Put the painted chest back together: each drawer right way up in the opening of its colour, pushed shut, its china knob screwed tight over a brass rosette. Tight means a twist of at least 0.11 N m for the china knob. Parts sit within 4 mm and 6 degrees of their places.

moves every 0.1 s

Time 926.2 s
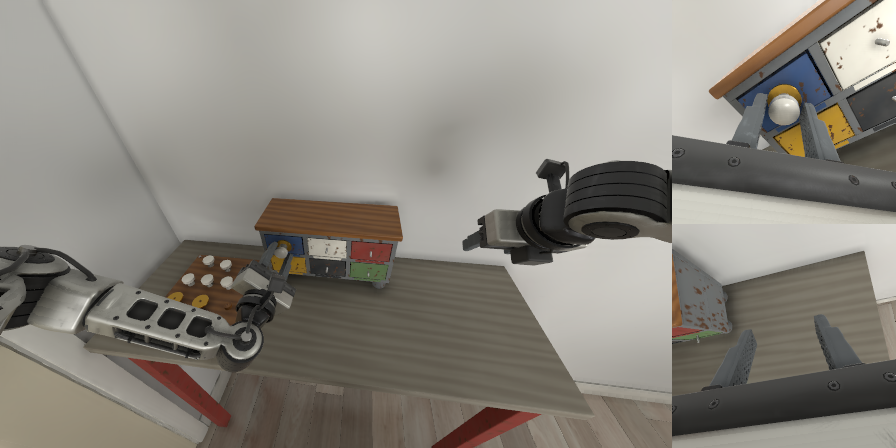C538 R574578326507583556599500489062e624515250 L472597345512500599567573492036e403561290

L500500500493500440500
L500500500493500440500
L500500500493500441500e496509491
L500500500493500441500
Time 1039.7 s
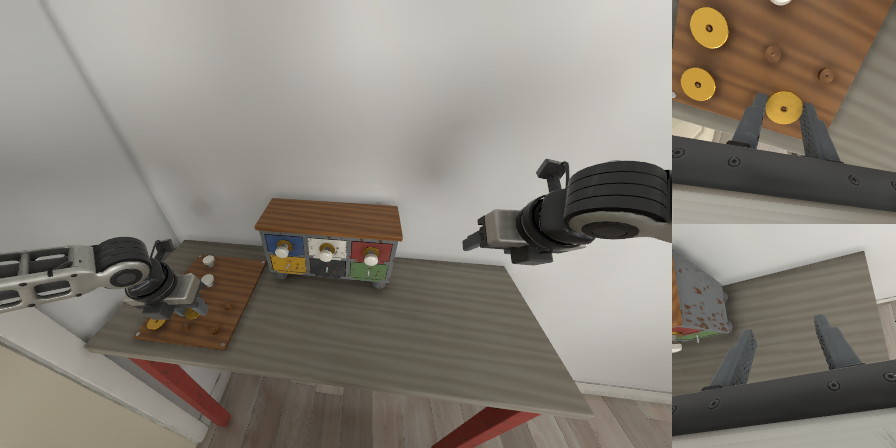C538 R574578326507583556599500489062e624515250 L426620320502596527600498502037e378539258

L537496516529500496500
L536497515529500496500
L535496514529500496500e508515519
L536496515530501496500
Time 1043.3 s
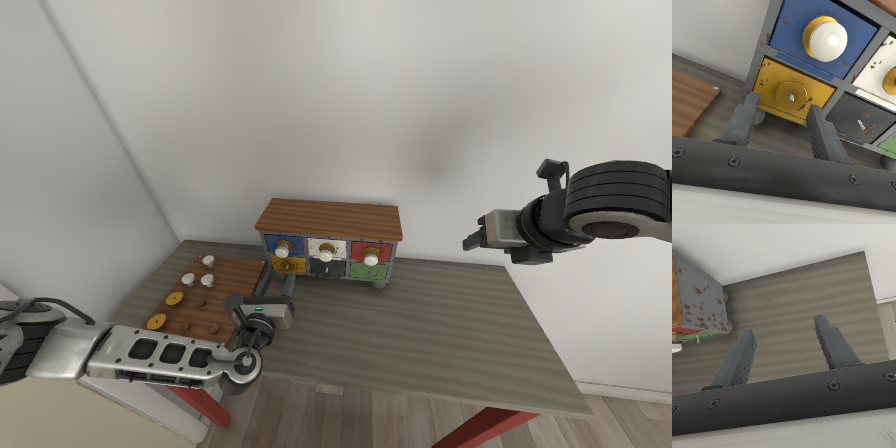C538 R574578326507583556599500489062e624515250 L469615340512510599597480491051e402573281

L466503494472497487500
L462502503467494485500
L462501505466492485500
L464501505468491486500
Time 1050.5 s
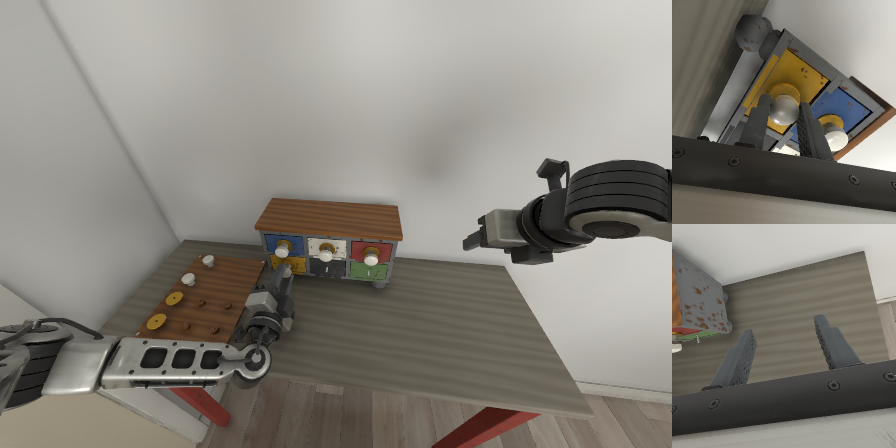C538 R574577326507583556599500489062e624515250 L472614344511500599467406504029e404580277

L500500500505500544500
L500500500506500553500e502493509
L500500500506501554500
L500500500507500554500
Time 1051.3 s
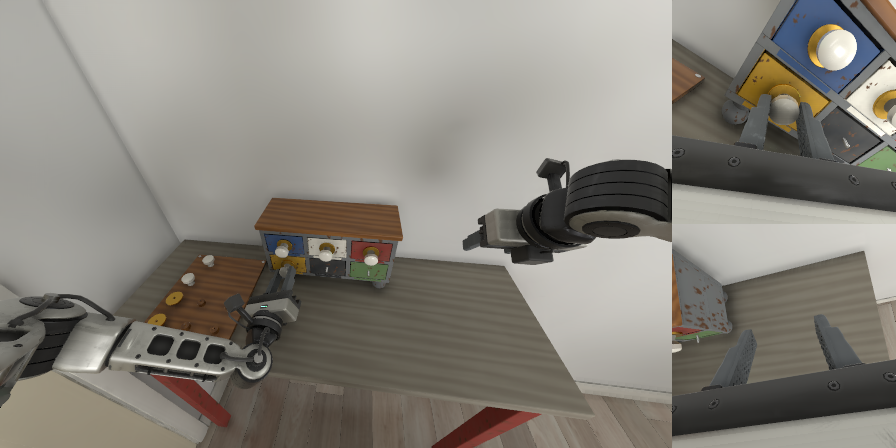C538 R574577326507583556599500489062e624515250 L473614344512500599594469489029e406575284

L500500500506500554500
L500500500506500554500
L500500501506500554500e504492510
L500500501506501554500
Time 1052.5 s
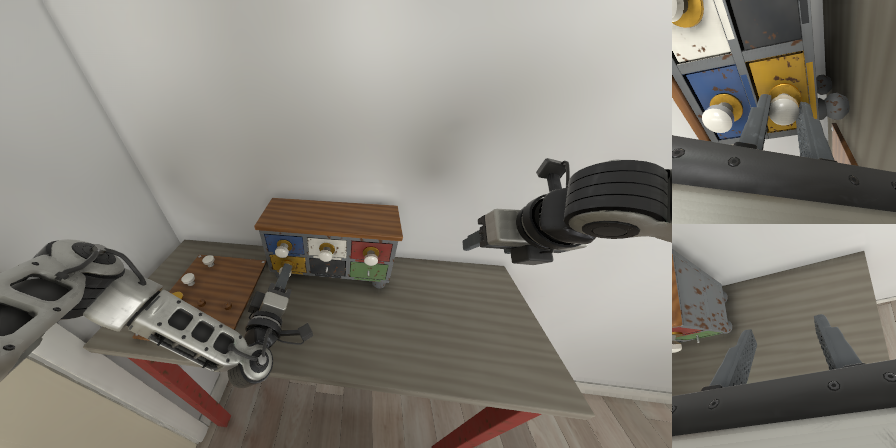C538 R574577326507583556599500489062e624515250 L472614344512500599454589505029e415564297

L500500500501500512500
hold
hold
L500500500500500500510
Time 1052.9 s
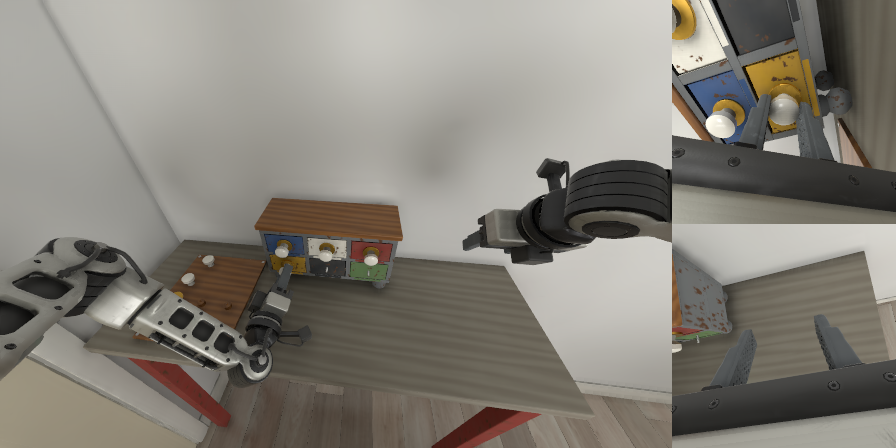C538 R574577326507583556599500489062e624515250 L472614344512500599450587506029e415563298

L500500500500500500508
hold
hold
L500500500499500496500
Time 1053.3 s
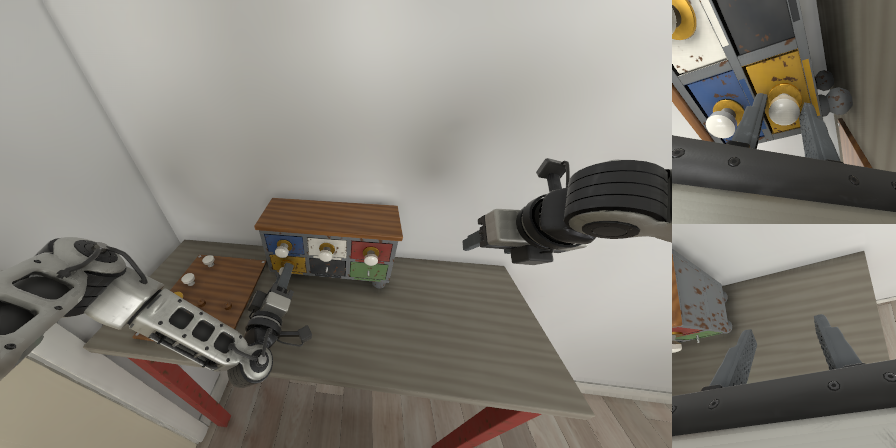C538 R574577326507583556599500489062e624515250 L472614344512500599450587506037e415563298

L500500500497500477500
L500500500495500457500
L500500500494500448500e491510489
L500500500494500447500
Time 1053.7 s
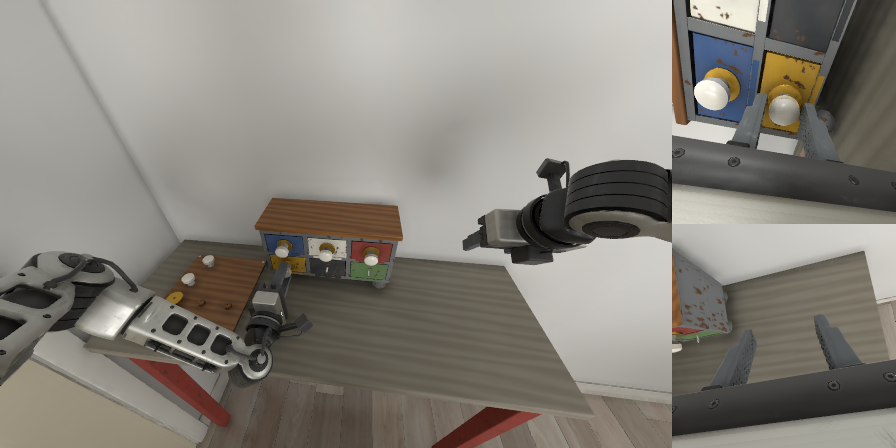C538 R574577326507583556599500489062e624515250 L472614344512500599510599499037e412566295

L500500500494500446500
L500500500494500446500e493508490
L500500500494500446500
L500500500494500446500
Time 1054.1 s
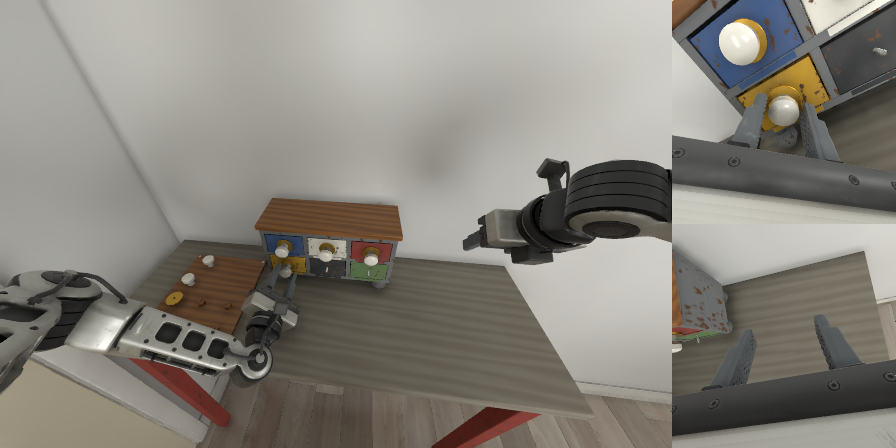C538 R574577326507583556599500489062e624515250 L472614344512500599578561491037e409570290

L500500500494500446500
L500500500494500446500e495506491
L500500500494500446500
L500500500493500446500
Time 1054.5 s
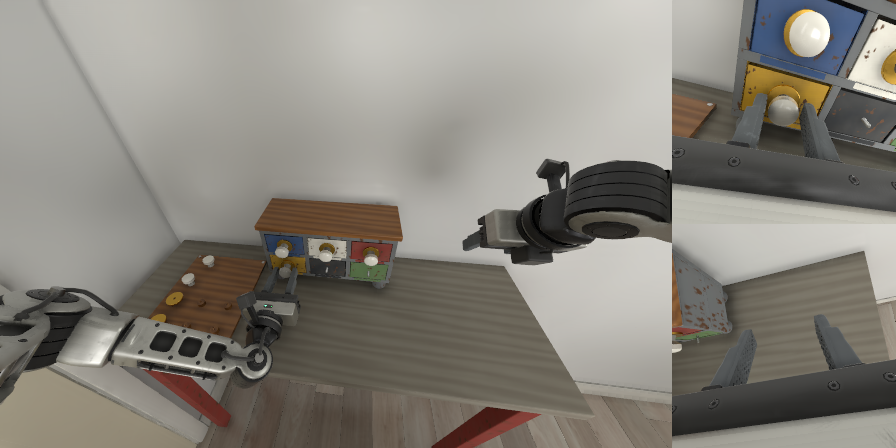C538 R574578326507583556599500489062e624515250 L472614344511500599598486489037e407574285

L500500500493500446500e496506492
L500500500494500446500
L500500500494500446500
L500500500494500446500e497506492
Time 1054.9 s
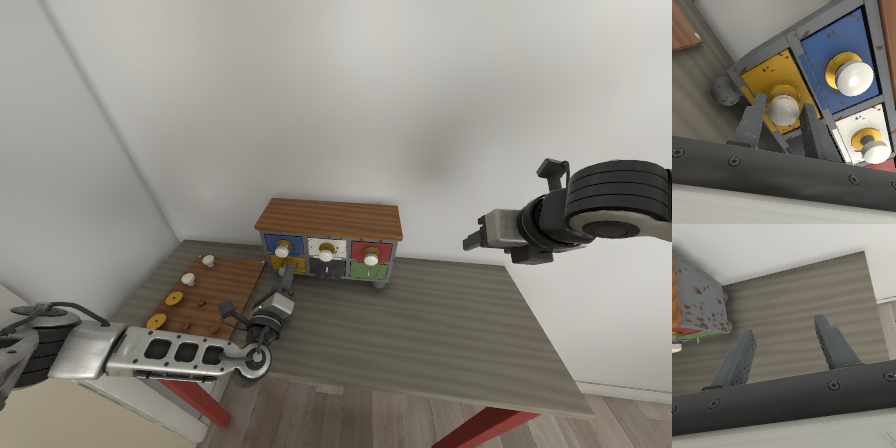C538 R574577326507583556599500489062e624515250 L472614344512500599566425492037e405577281

L500500500494500446500
L500500500494500446500
L500500499494500446500e498505492
L500500500494500450487
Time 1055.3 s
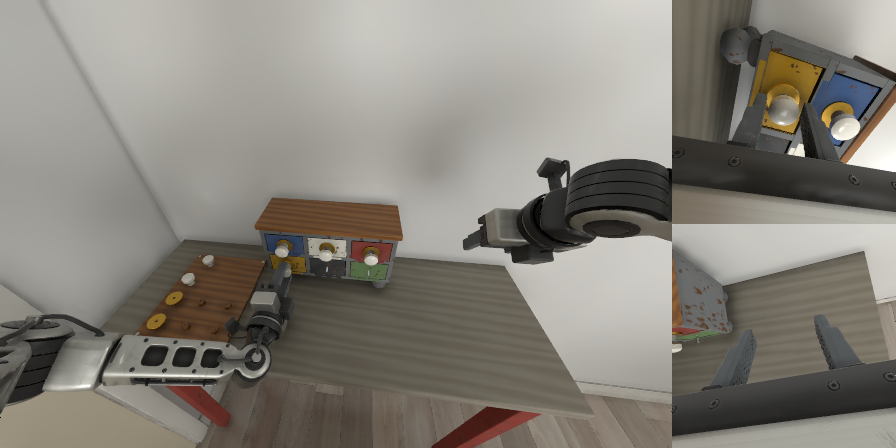C538 R574577326507582556599500489062e624515250 L472614344512500599482402502037e404579278

L500500500496500468500
hold
L500500500
L500500500500500504500
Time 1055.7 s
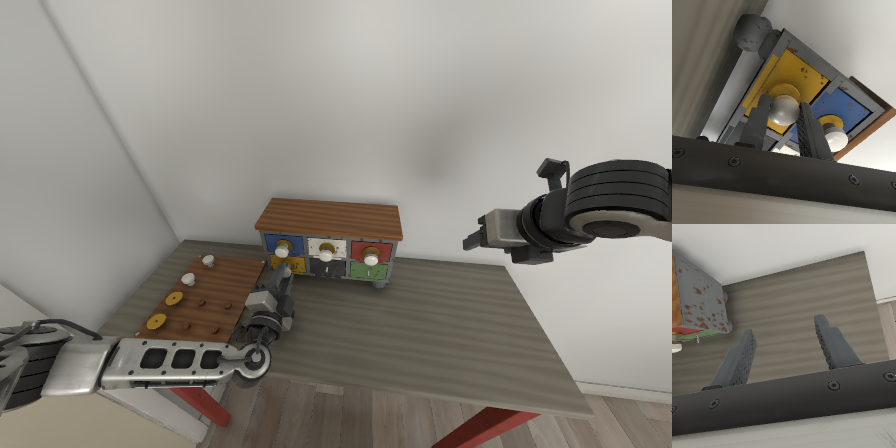C538 R574577326507583556599500489062e624515250 L472614344512500599465407504028e404580276

L500500500502500522500
L500500500505500542500e502494508
L500500500506500552500
L500500500506500554500
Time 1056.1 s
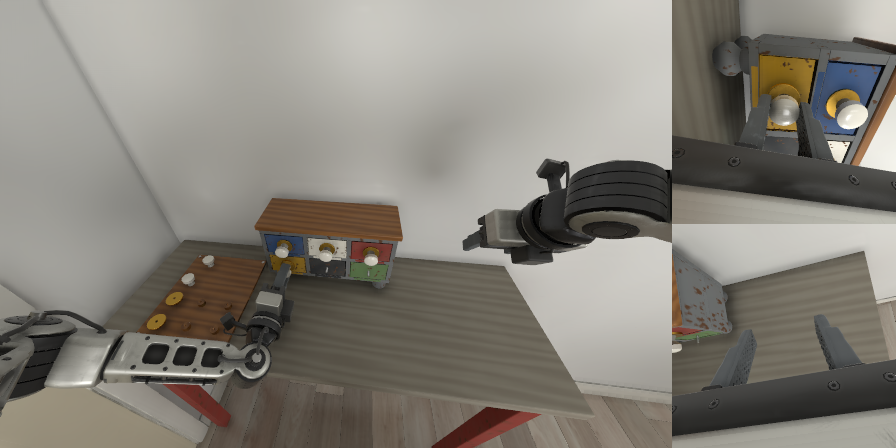C538 R574577326507583556599500489062e624515250 L472614344512500599515401498028e404578279

L500500500506500554500e502493510
L500500500506500554500
L500500501506500554500
L500500501506500554500
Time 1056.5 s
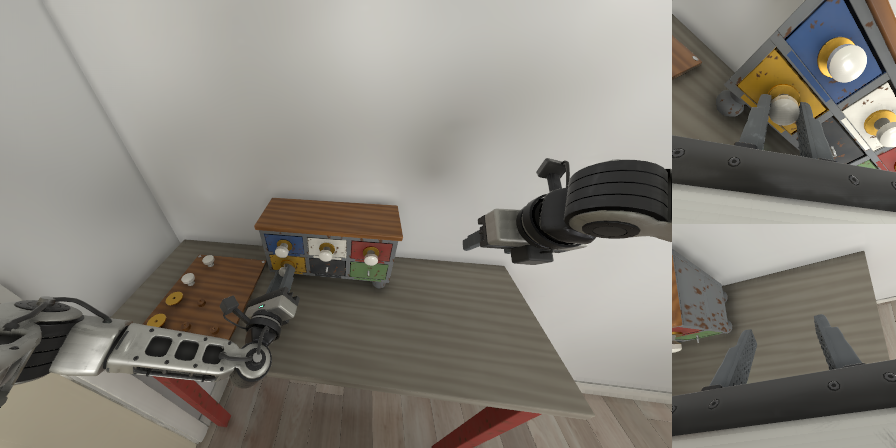C538 R574577326507583556599500489062e624515250 L472614344512500599586451490028e405576282

L500500500507500554500e505492511
L500500500507500554500
L500500501506500554500
L500500501506500554500
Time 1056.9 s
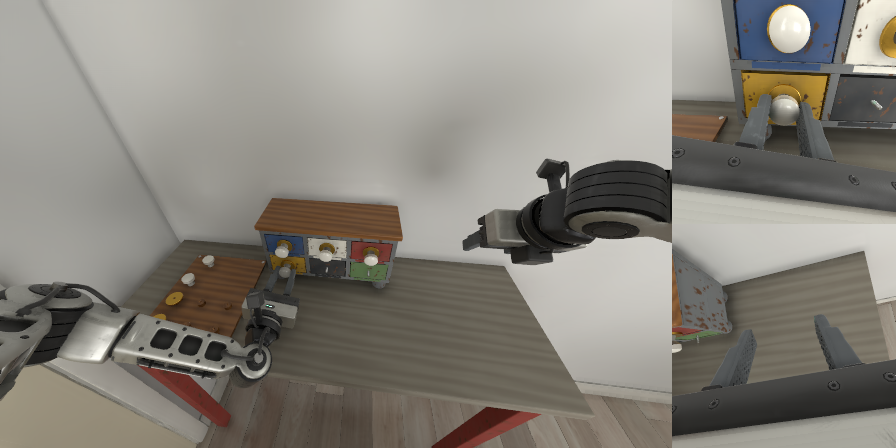C538 R574577326507583556599500489062e624515250 L472614344512500599595529489028e407573286

L501500500506500554500e506491512
L501500500507500554500
L500500500507500554500
L500500500506500554500e507491511
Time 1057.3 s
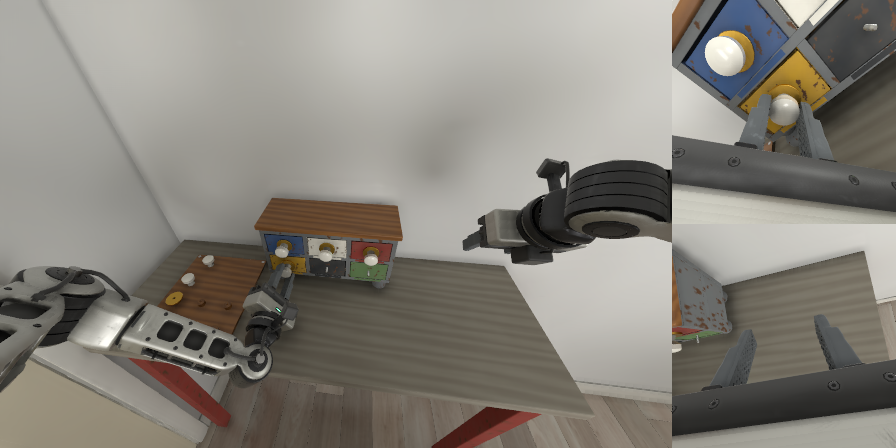C538 R574577326507583556599500489062e624515250 L472614344512500599545589495028e410569291

L500500501506500554500
L500500501506500554500
L500500500506500554500e510490512
L500500500506500551500
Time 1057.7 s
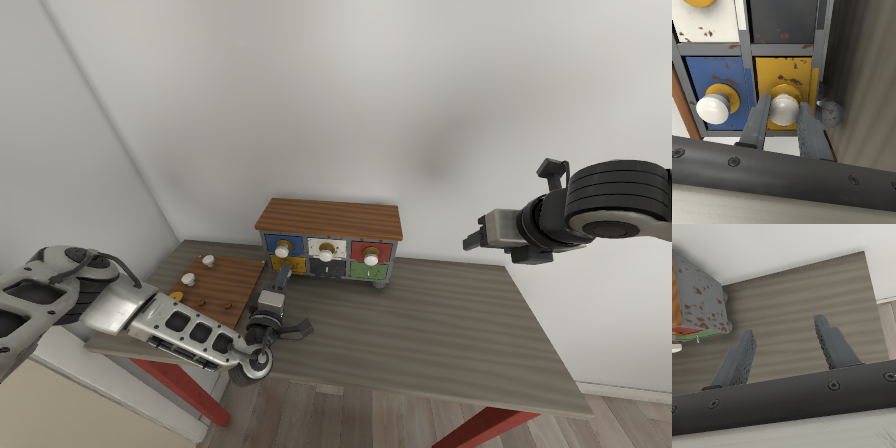C538 R574577326507583556599500489062e624515250 L472614344512500599468595503028e413565296

L500500500504500532500
L500500500502500512500
hold
hold
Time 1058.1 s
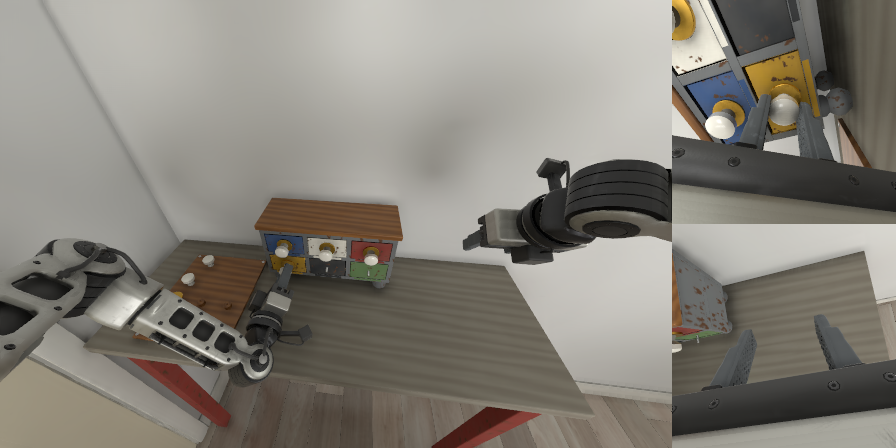C538 R574577326507583556599500489062e624515250 L472614344512500599450587506028e415564298

L500500500500500499510
L500500500500500499508
hold
hold
L500500500499500497500
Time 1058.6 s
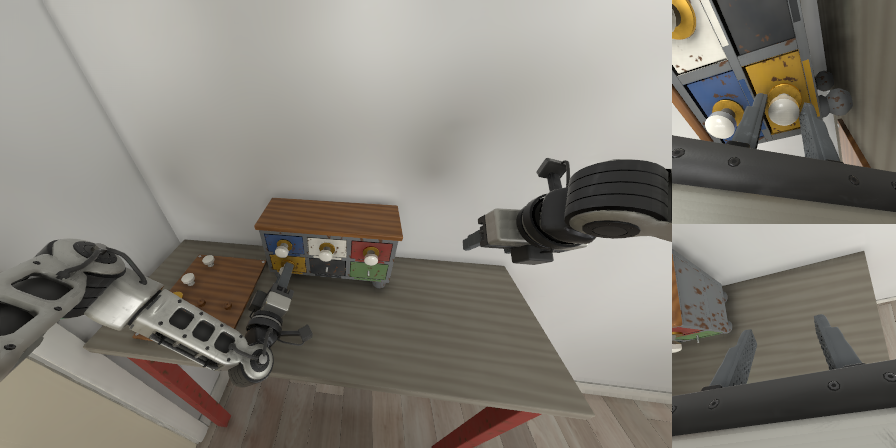C538 R574577326507583556599500489062e624515250 L472614344512500599451587506036e415564298

L500500500497500478500
L500500500495500458500
L500500500494500448500e491508490
L500500500494500446500
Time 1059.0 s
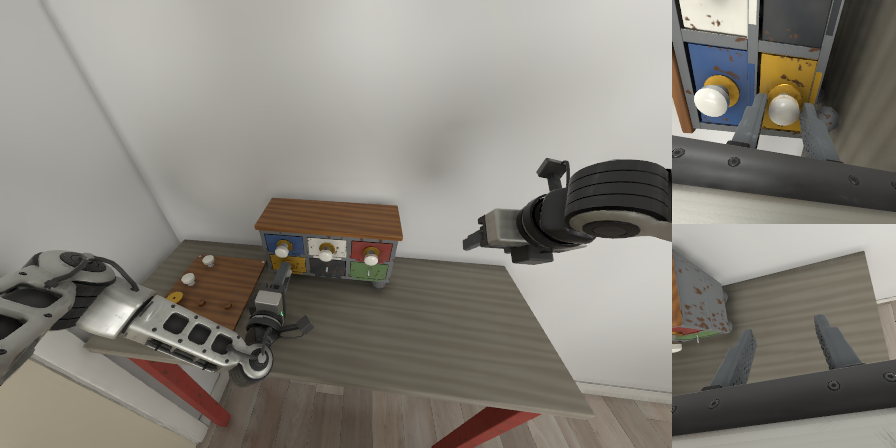C538 R574577326507583556599500489062e624515250 L472614344511500599500600500036e412567294

L500500500494500446500
L500500500494500446500
L500500500494500446500e493506491
L500500500494500446500
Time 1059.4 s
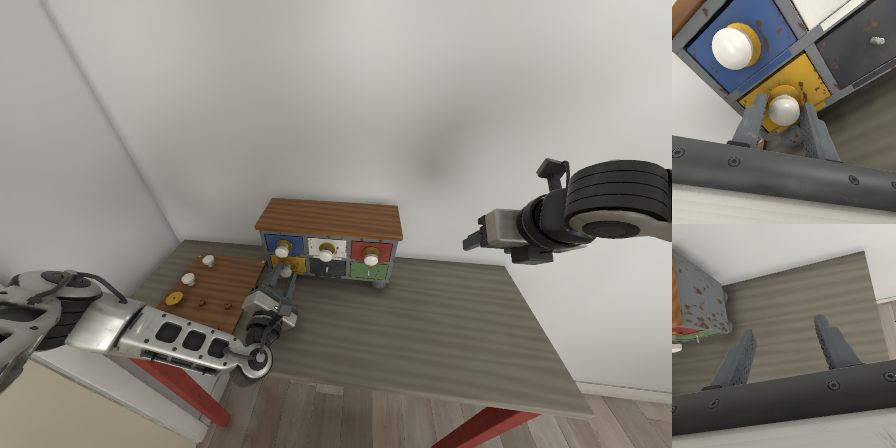C538 R574577326507583556599500489062e624515250 L472614344511500599565576492036e409570290

L500500500494500446500
L500500500494500446500
L500500500494500446500e496506492
L500500500494500446500
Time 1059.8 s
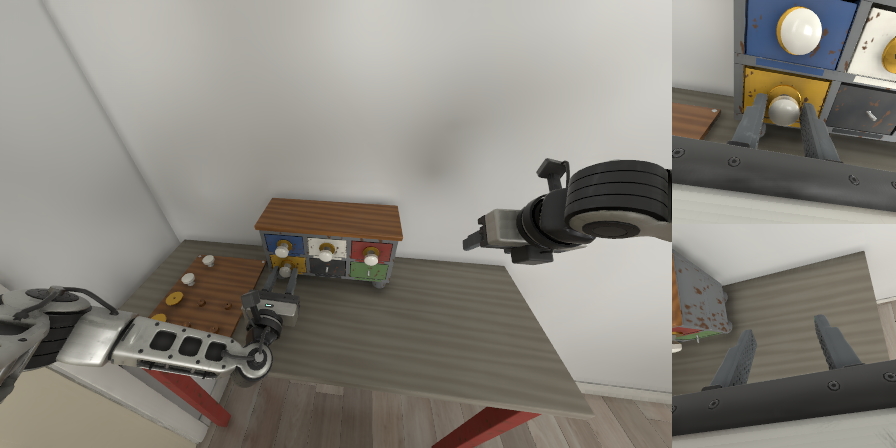C538 R574577326507583556599500489062e624515250 L472614344512500599599506488036e407574285

L500500500494500446500
L500500500494500446500e496506491
L499500500494500446500
L500500500494500446500
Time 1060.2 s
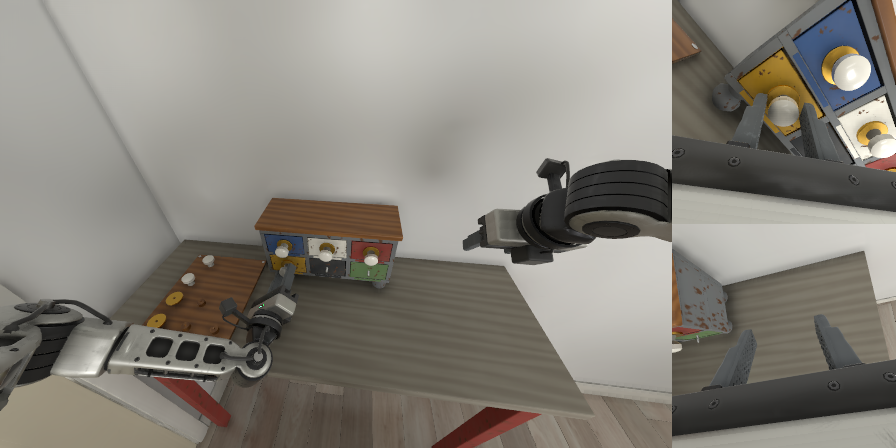C538 R574577326507583556599500489062e624515250 L472614344512500599566425492036e405577281

L500500500493500446500e497505492
L500500500494501446500
L500500500494500446500
L500501499494500450487e499505493
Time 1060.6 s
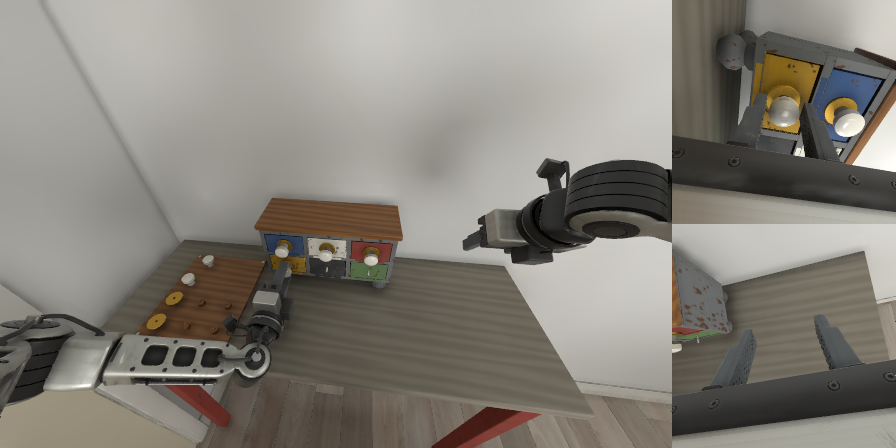C538 R574577326507583556599500489062e624515250 L472614344512500599502400499036e404580277

L501500500496500468500
hold
hold
L500499500501500504500
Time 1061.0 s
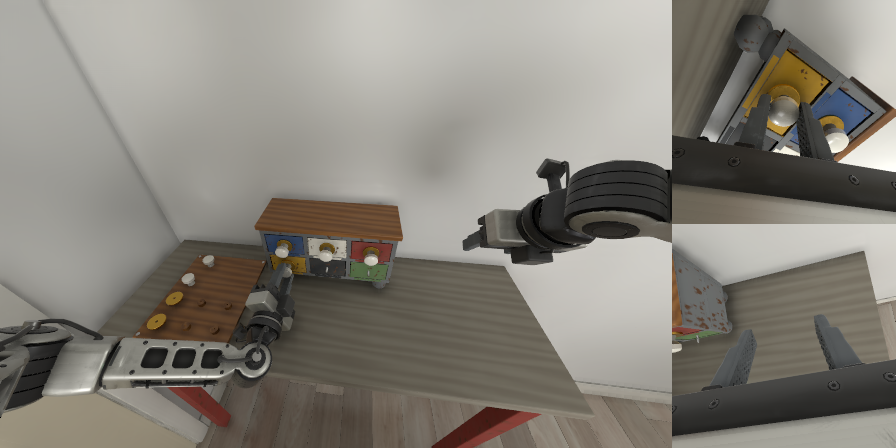C538 R574577326507583556599500489062e624515250 L472614344511500599464407504029e404580277

L500499500503500522500
L500500500505500542500
L500500500506500552500e502494509
L500500500506500554500
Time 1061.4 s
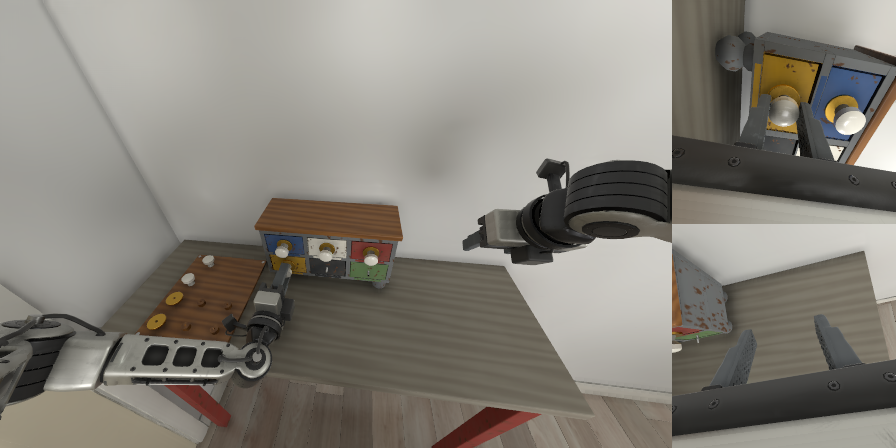C538 R574577326507583556599500489062e624515250 L472614344512500599505400499029e404579279

L500500501506500554500
L500500500506500554500e503493510
L500500500506500554500
L500501501506500554500
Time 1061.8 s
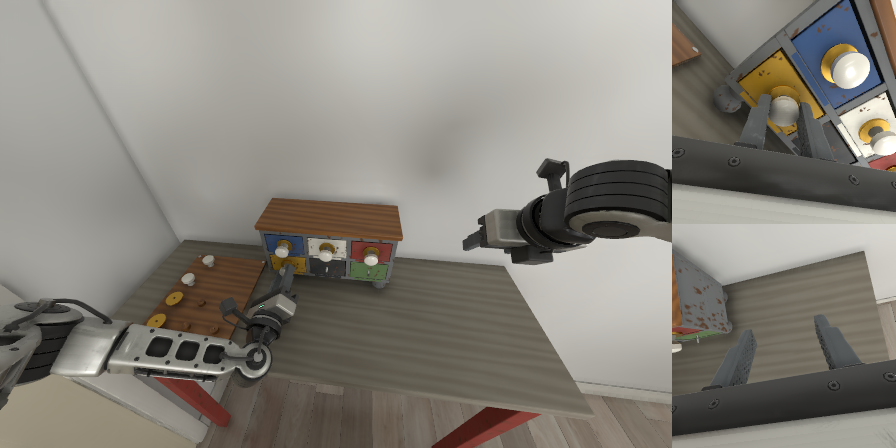C538 R574577326507583556599500489062e624515250 L472614344511500599575434491029e405576283

L500501501506500554500e504492510
L500501501506500554500
L500501501506500555500
L500501501506500555500e504492510
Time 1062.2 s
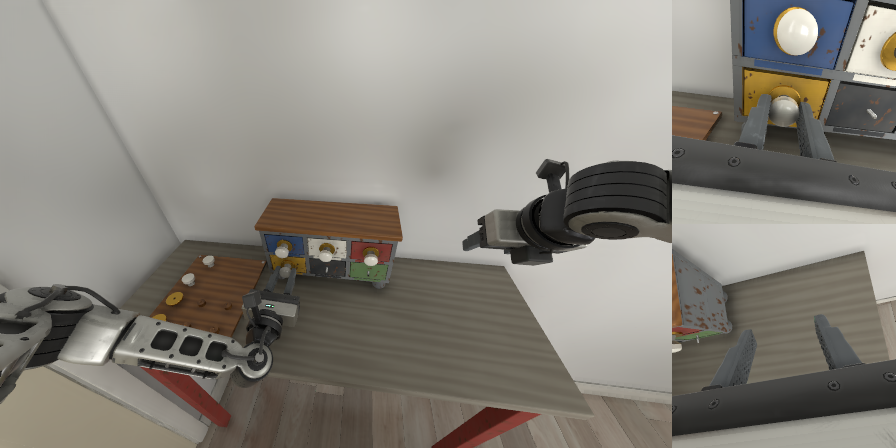C538 R574578326507583556599500489062e624515250 L473614344512500599597519489029e407573286

L499501501506500554500
L499501501506500554500
L499501501506500554500e506490512
L499501501506500554500
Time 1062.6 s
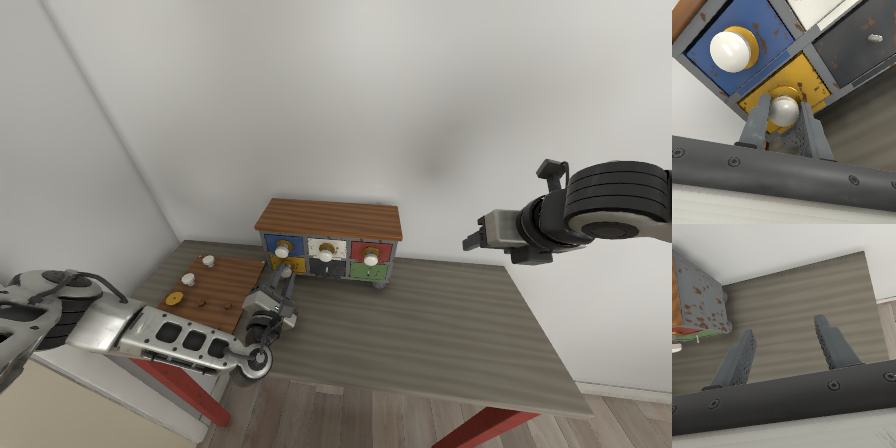C538 R574577326507583556599500489062e624515250 L472614345512500599554584494029e409569291

L500500501506500554500
L500500501506500554500e509490512
L500500501506500554500
L500500501506500550500
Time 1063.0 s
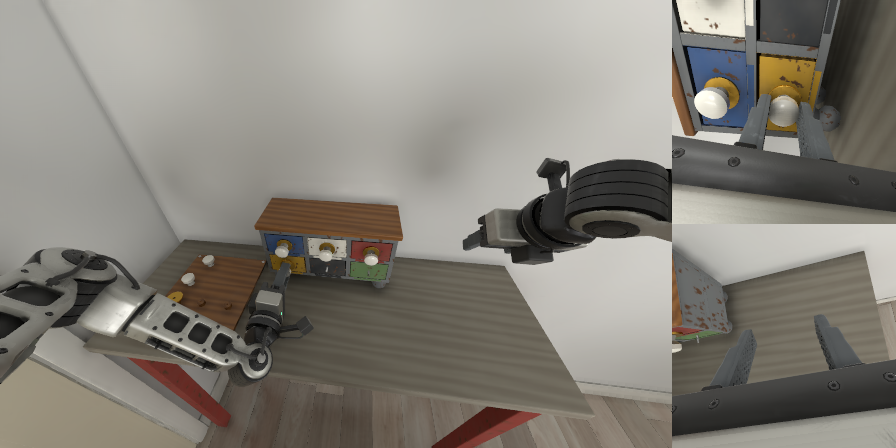C538 R574577326507583556599500489062e624515250 L472614344512500599477597503029e413565296

L500500501504500532500
hold
hold
hold
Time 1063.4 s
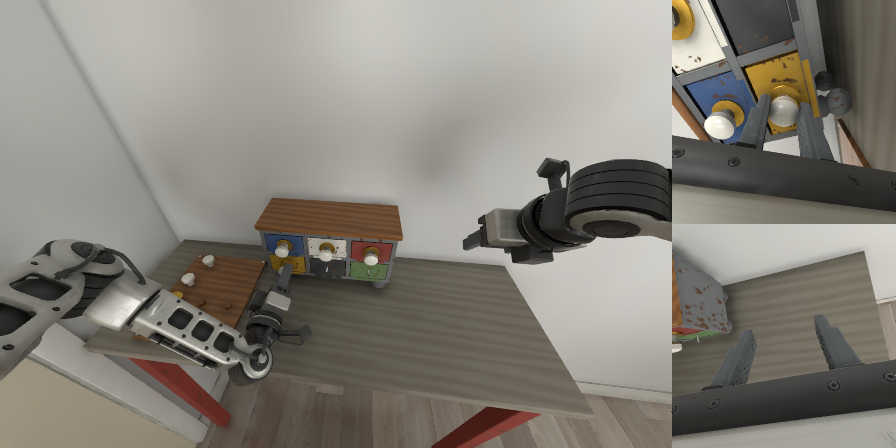C538 R574577326507583556599500489062e624515250 L472614345512500599450587506029e415564298

L500499501500500500510
L500500501500500500507
hold
hold
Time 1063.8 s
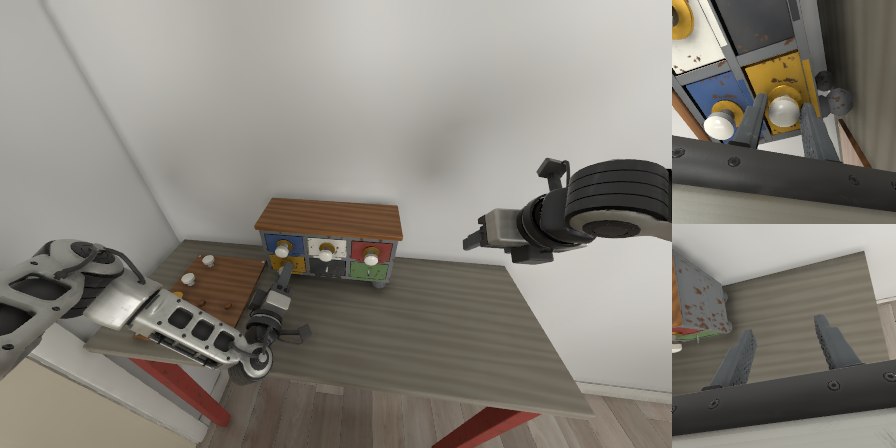C538 R574577326507583556599500489062e624515250 L472614345512500599450587506036e415564297

L500500499498500488500
L500500499496500466500e494505494
L500500500494500451500
L500500500494500447500
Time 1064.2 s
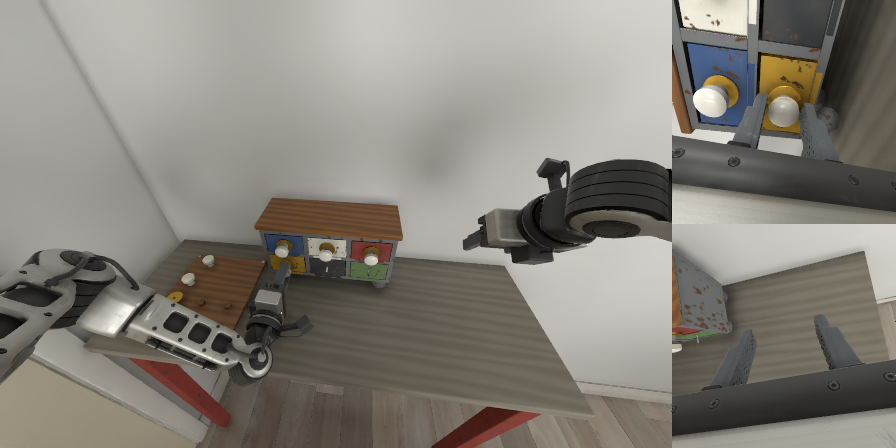C538 R574577326507583556599500489062e624515250 L472614345512500599490600501036e412566295

L500500500494500446500
L500500500494500446500e493508490
L500500500494500446500
L501500500494500446500
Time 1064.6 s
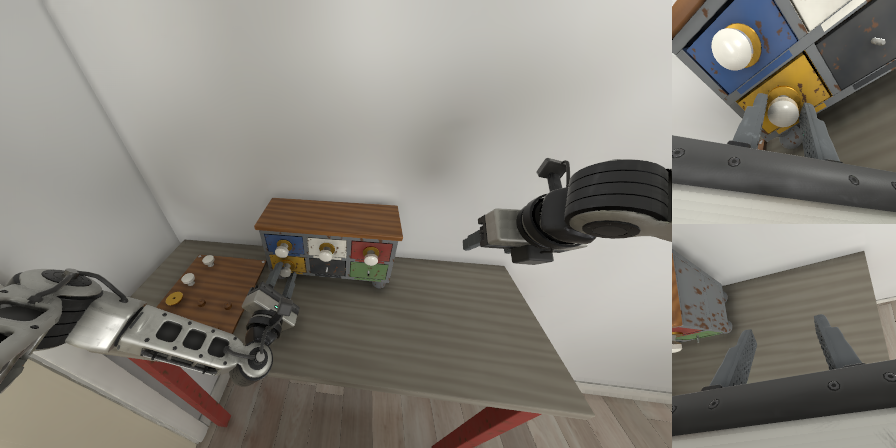C538 R574577326507583556599500489062e624515250 L472614345512500599565576492036e409570290

L500500500493500446500
L499500500493500446500e495506491
L500500500494500446500
L501500500494500446500
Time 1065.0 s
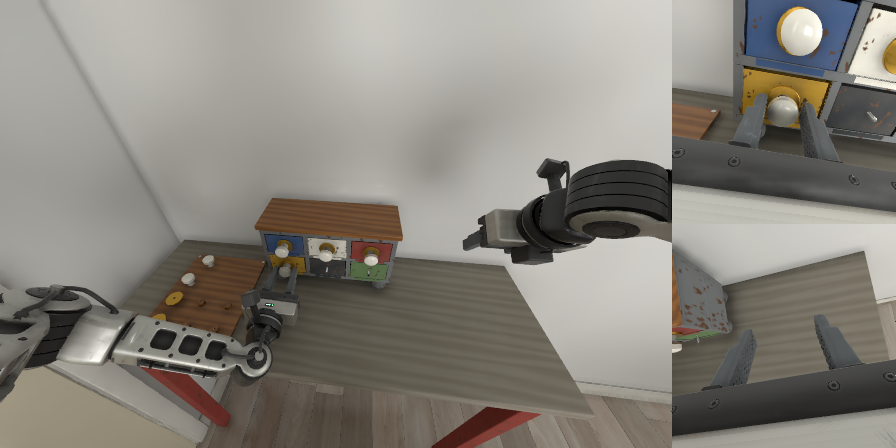C538 R574577326507583556599500489062e624515250 L473614345512500599599496488036e407573286

L500500499494500446500e496507491
L499500500494500446500
L500500500494500446500
L500500500494500446500e498505492
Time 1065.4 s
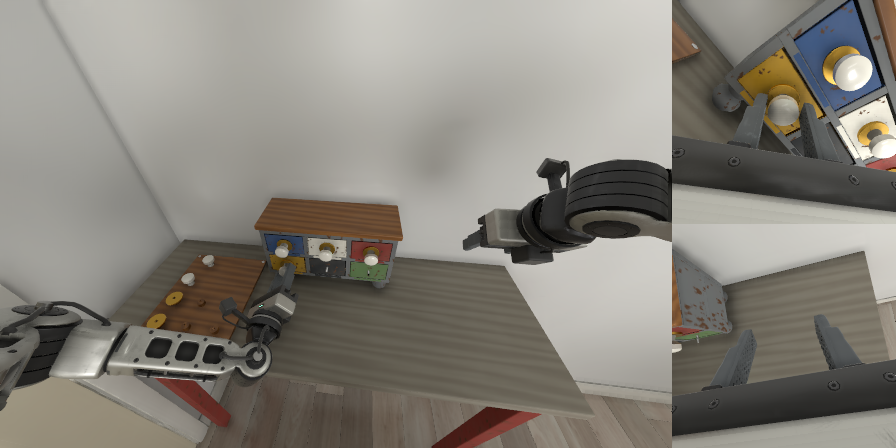C538 R574577326507583556599500489062e624515250 L472614345512500599565425492036e405577281

L500500500493500446500
L500500500493500446500
L500500499494500446500e498506492
L500500500494500446500
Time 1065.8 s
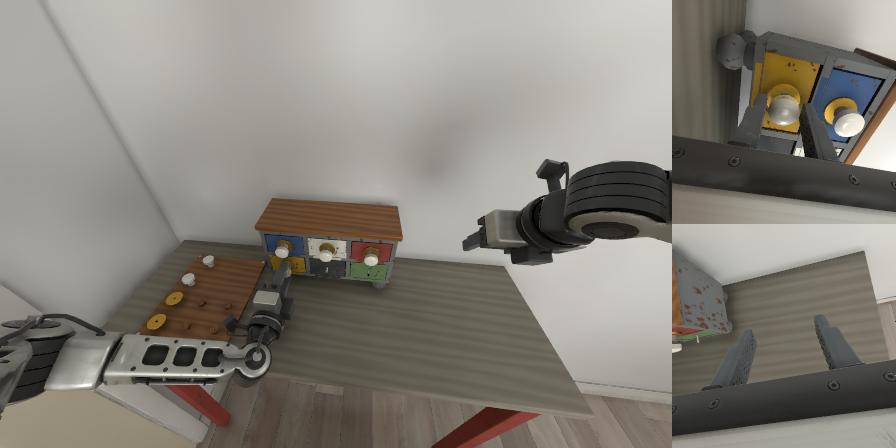C538 R574578326507583556599500489062e624515250 L472614345512500599501400500036e404579278

L500500501495500458488
L500500500497500480500
L500500500499500495500
hold
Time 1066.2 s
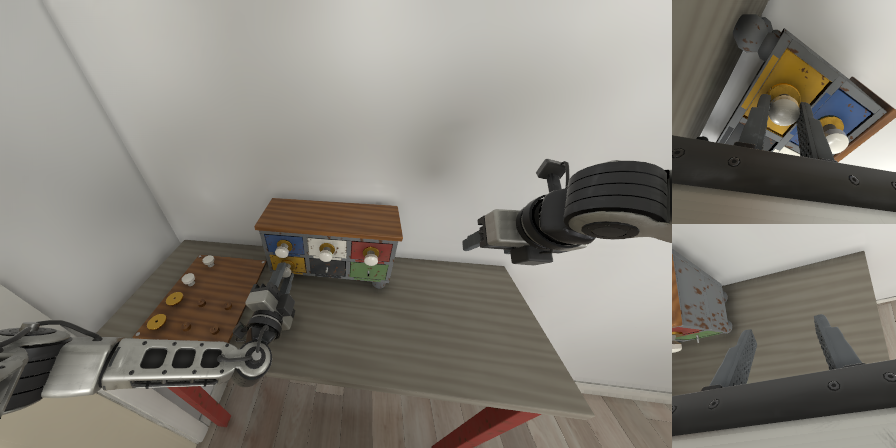C538 R574578326507583556599500489062e624515250 L472614345512500599464407504029e404580276

L500500500502500512500
L500500500504500533500e501496507
L500500500506500549500
L500500500506500554500
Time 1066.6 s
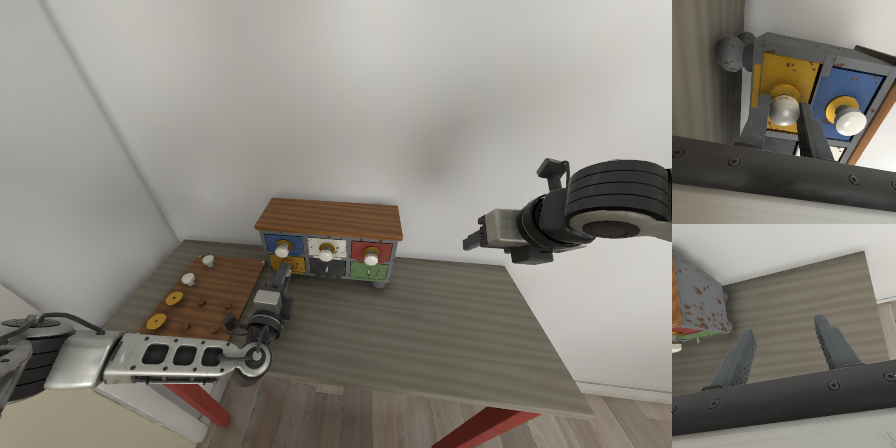C538 R574577326507583556599500489062e624515250 L472614345512500599515401498029e404579278

L500500500506500554500e502493509
L500500500507500554500
L500500500507500554500
L500500500506500554500e503492510
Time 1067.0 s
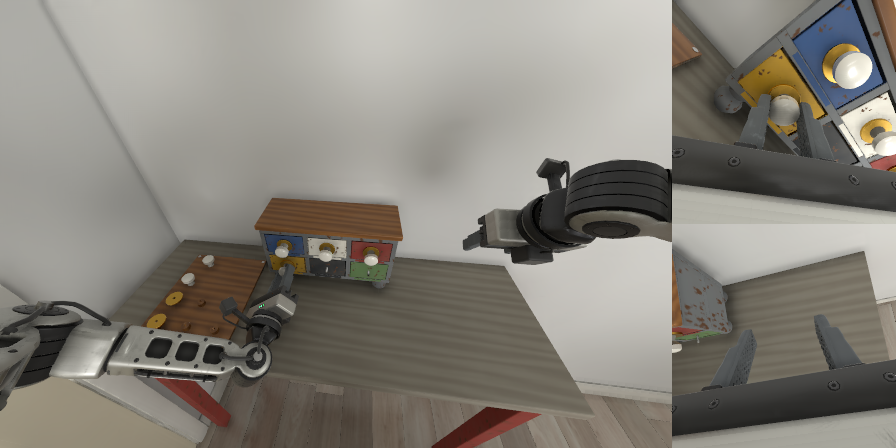C538 R574577326507583556599500489062e624515250 L472614345512500599581442490029e405577281

L501499500506500554500
L501500501506500554500
L500500500507500554500e504493510
L499500500507501554500
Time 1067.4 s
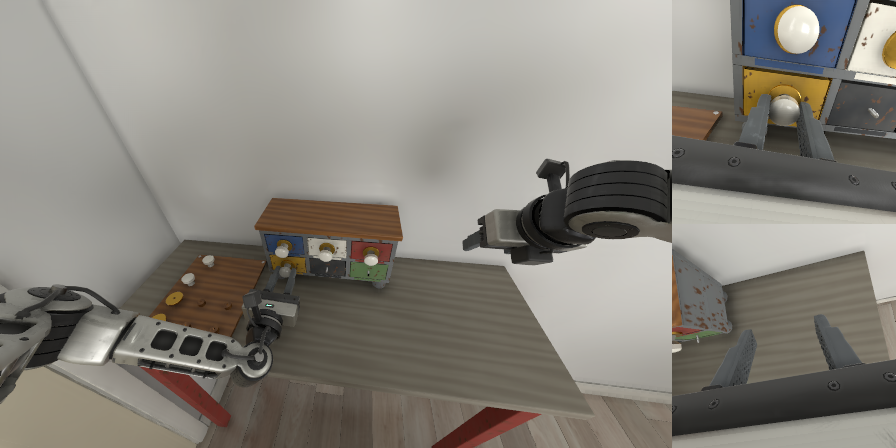C538 R574578326507583556599500489062e624515250 L472614345512500599599509488029e407573286

L500499501506500554500
L500499500506500554500e506491511
L501500500506500554500
L500500501507500554500
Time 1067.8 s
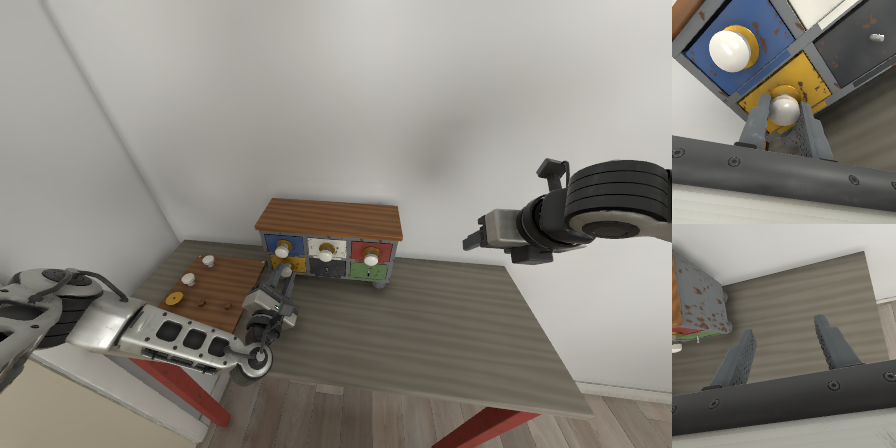C538 R574577326507583556599500489062e624515250 L472614345512500599554584494029e409570290

L500500500507500554500e508492511
L500500500506500554500
L500500500506500554500
L500500500506500554500e511489513
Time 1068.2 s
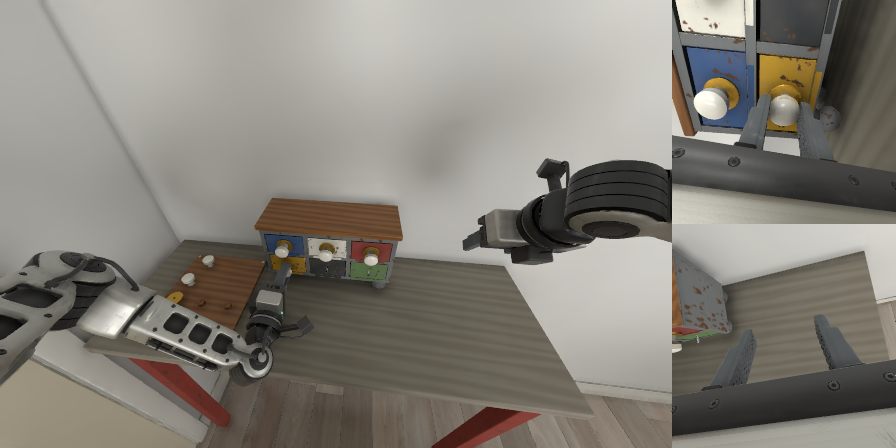C538 R574577326507583556599500489062e624515250 L472614345512500599487599502029e412566295

L500500500505500542500
L500500501502500521500
hold
hold
